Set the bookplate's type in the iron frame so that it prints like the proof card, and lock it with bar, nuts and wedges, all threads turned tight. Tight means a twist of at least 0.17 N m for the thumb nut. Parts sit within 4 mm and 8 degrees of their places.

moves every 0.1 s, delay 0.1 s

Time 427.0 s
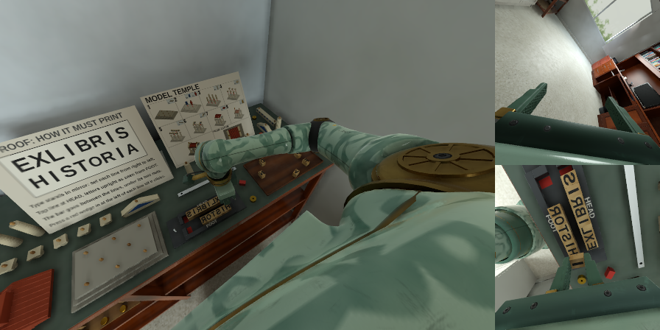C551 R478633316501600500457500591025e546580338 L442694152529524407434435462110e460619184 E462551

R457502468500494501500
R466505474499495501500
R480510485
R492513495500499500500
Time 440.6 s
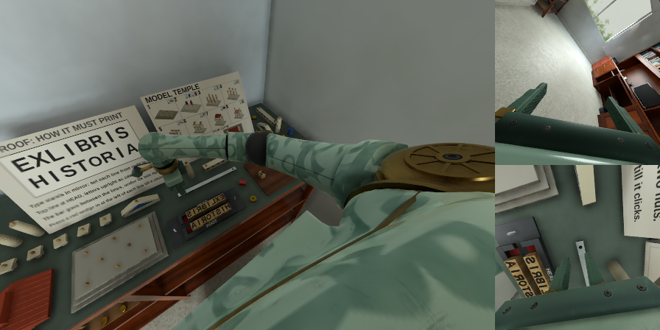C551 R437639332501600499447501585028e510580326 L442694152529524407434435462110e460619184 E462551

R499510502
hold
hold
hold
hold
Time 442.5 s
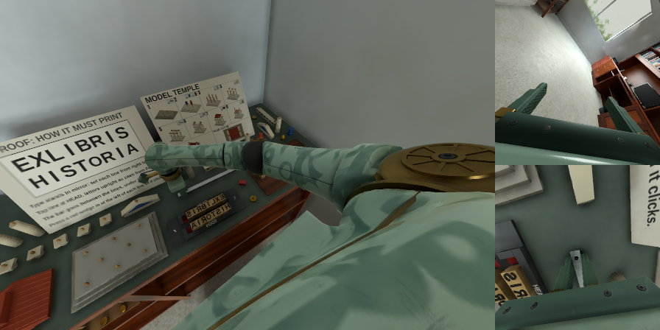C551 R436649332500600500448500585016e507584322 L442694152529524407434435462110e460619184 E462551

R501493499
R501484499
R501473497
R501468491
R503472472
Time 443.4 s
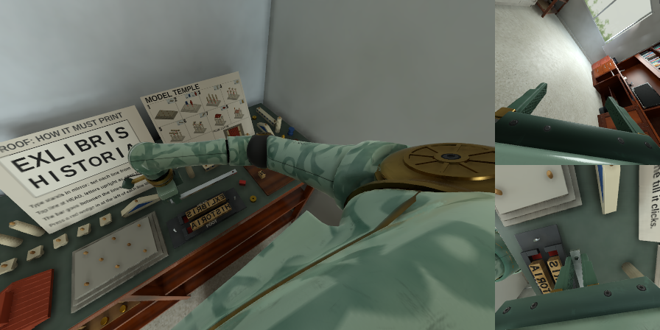C551 R438635316500600500448500585016e510582325 L442694152529524407434435462110e460619184 E462551

R506507457
R504511474
R501513488
R500509496
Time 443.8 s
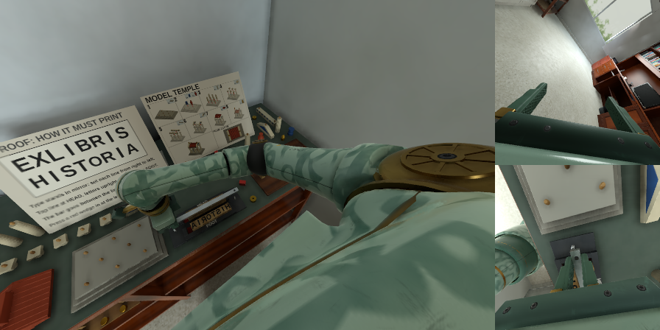C551 R441638298500600500447500585016e509585322 L442694152529524407434435462110e460619184 E462551

hold
hold
R501501499502500498500
R500503499503501495500
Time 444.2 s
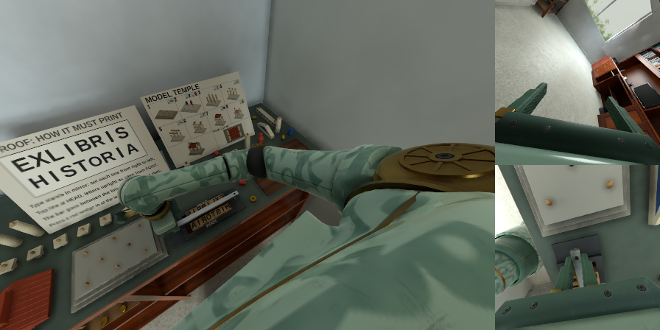C551 R441640297500600500447500585016e509587321 L442694152529524407434435462110e460619184 E462551

R500504499503500495500
R500503499503500496500
R501502500502500497500
hold
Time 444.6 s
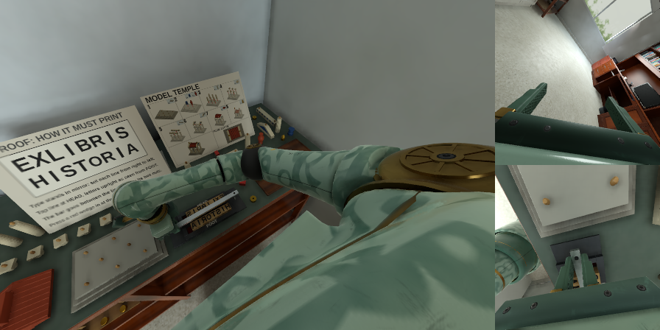C551 R441642297506600504448500585016e506586319 L442694152529524407434435462110e460619184 E462551

hold
hold
R500500500
R500501499
R500503499
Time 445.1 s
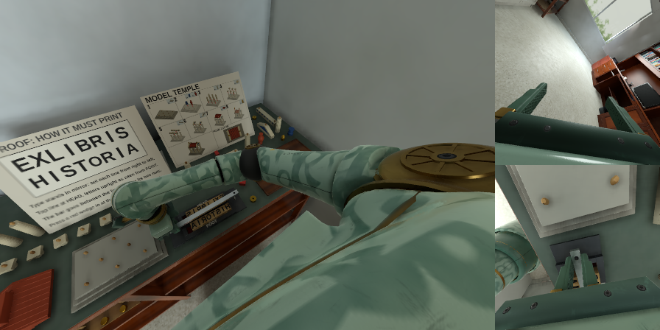C551 R441642297507600504448500585016e505586318 L442694152529524407434435462110e460619184 E462551

R500504500
R500505500
R501506500
hold
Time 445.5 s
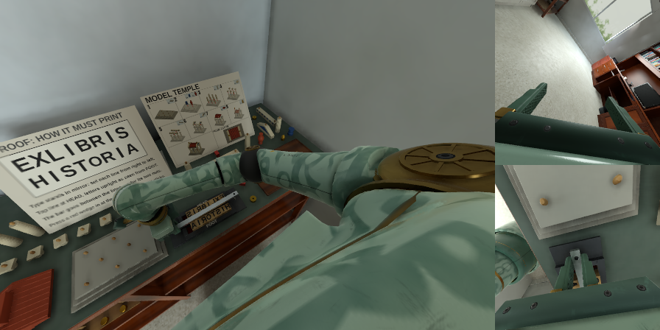C551 R441644297507600504448500585016e505586318 L442694152529524407434435462110e460619184 E462551

hold
R500499500
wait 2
R500500500
hold
R500502500
R500503500
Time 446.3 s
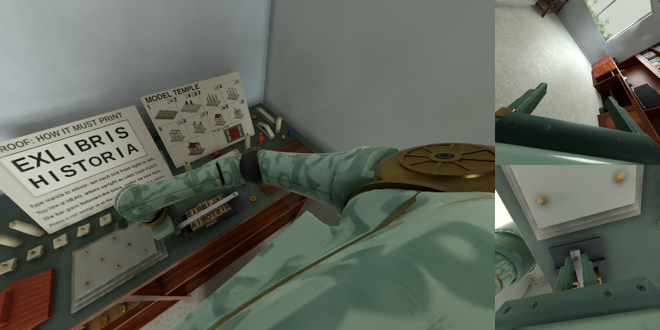C551 R441645297507600504448500585016e505587317 L442694152529524407434435462110e460619184 E462551

R500504500500500500500
R501504500499501501500
R501503500499500501500
R500501500499499502500
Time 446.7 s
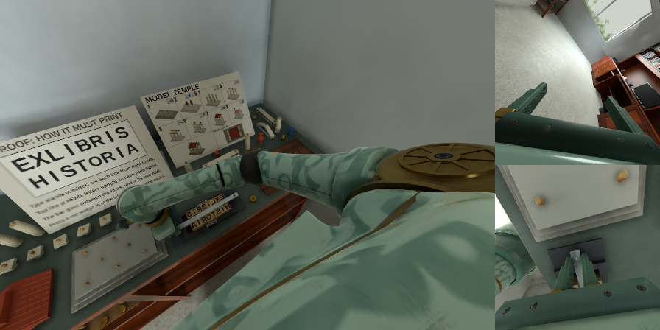C551 R441647297506600503448500585016e506588317 L442694152529524407434435462110e460619184 E462551

R500500499499500502500
R500500499498501502500
R500500500498500503500
hold
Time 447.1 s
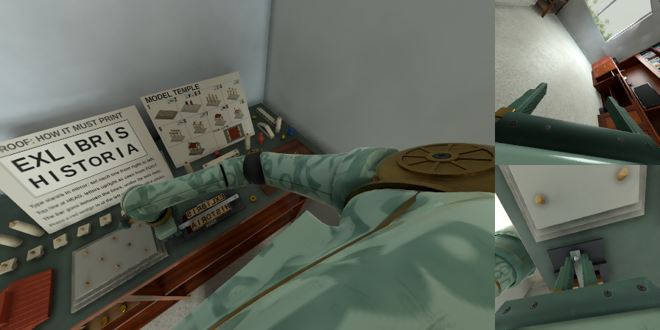C551 R441647297503600501448501585016e508589317 L442694152529524407434435462110e460619184 E462551

R501500500500500501500
hold
hold
R500499500500500500500
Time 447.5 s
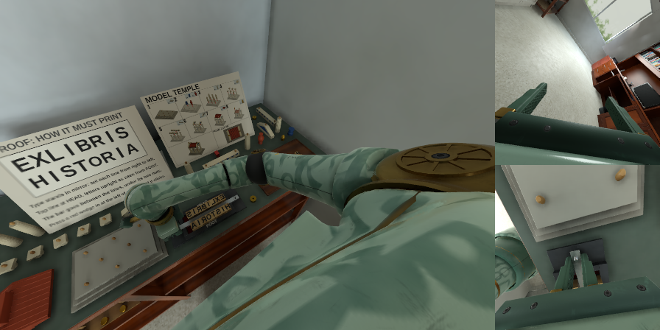C551 R440647297500600500448500585016e509590318 L442694152529524407434435462110e460619184 E462551

hold
hold
R500500500500500500511
hold
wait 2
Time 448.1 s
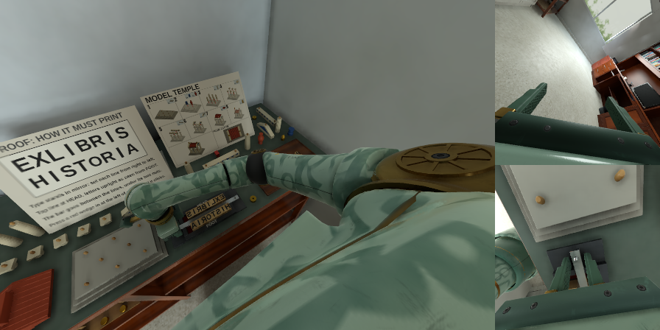C551 R440648297500600500448500585027e509590318 L442694152529524407434435462110e460619184 E462551

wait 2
R500491500
R502482500
R508473503
R517470508500499500510
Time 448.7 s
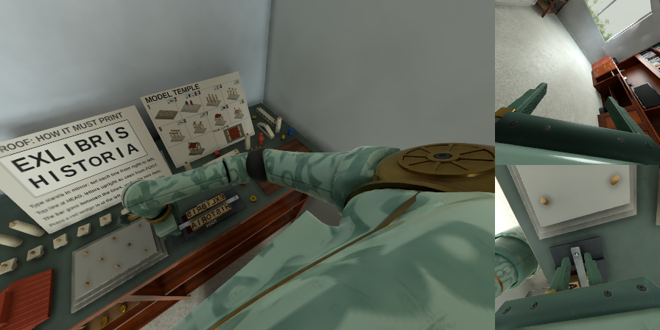C551 R441643297500600500448500585027e509588319 L442694152529524407434435462110e460619184 E462551

R535478517500498500500
R551491524499497500500e549499526
R562498528499497500500e562502524
R564500528500497499500e566499520
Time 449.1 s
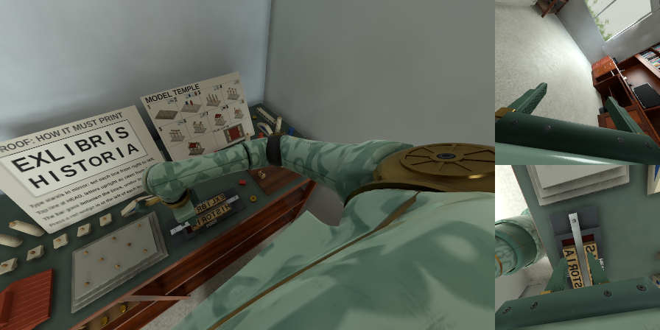C551 R457635304499600500445500584037e521585329 L442694152529524407434435462110e460619184 E462551

R566500529500496499500
R565500529500496499500
R565501529500496499500
R562502527500497499500
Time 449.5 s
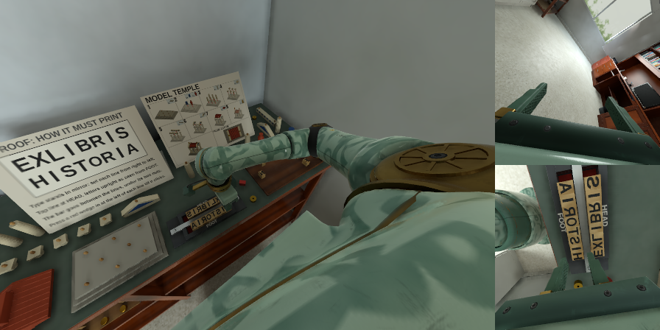C551 R483635316499600500441500581037e549583336 L442694152529524407434435462110e460619184 E462551

R553506523500498499500
R542510518500498499500
R525514511
R511515505
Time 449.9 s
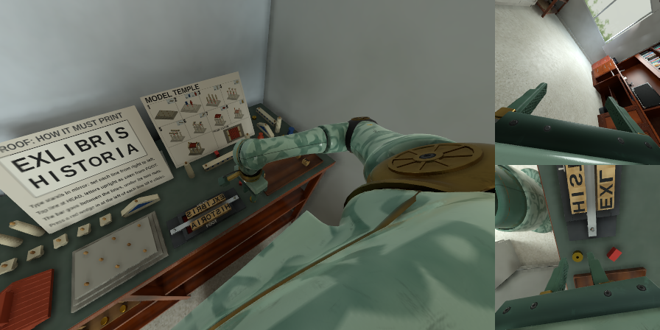C551 R503638325500600500438500578037e573577335 L442694152529524407434435462110e459619184 E462551

R503510501500500500500
hold
hold
hold
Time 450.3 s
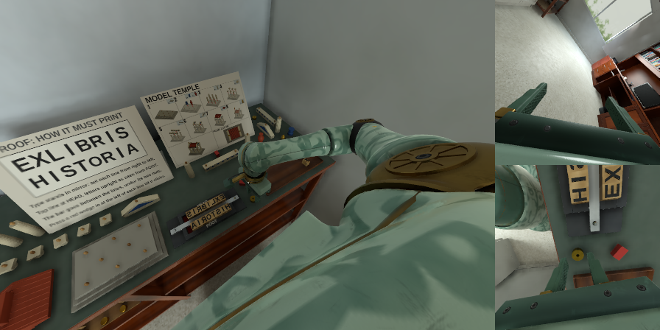C551 R505642326500600500438500578037e576577333 L442694152529524407434435462110e460619184 E462551

R500504501
R500509501
R500511500
R500511500
R500510500
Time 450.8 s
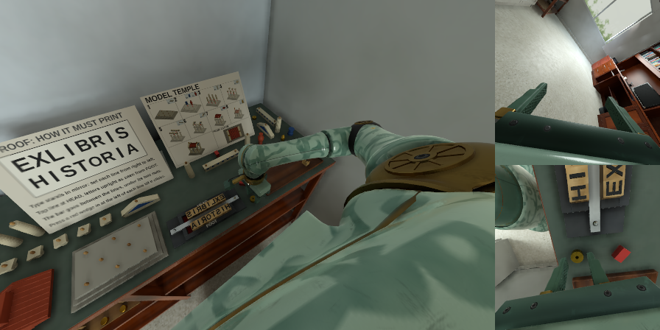C551 R505645326500600500438500578037e576578333 L442694152529524407434435462110e460619184 E462551

R500507499
R500503499
hold
R500500500
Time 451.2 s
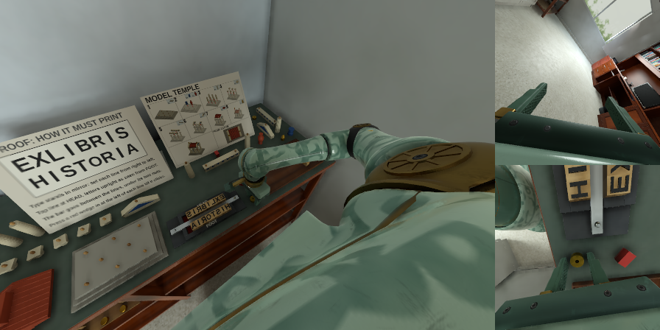C551 R505648326500600500438500578037e575580332 L442694152529524407434435462110e460619184 E462551

R500500500500500500464
hold
hold
hold
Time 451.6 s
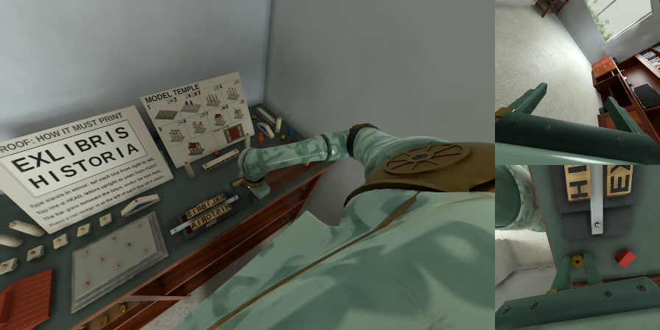C551 R505648326500600500438500578024e575580332 L442694152529524407434435462110e460619184 E462551

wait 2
R500492500
R500484500500499500500
R500479500500494500500
R499479500500486500500
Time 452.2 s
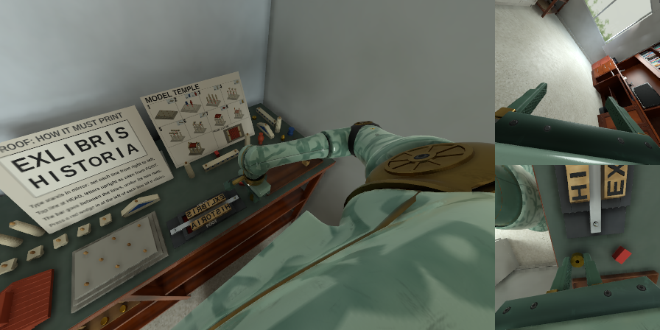C551 R505644326500600500437500578024e576579333 L442694152529524407434435462110e460619184 E462551

R497483500500474500500
R495488500500465500500
R493492500499459500500e494503501
R492494500499457500500
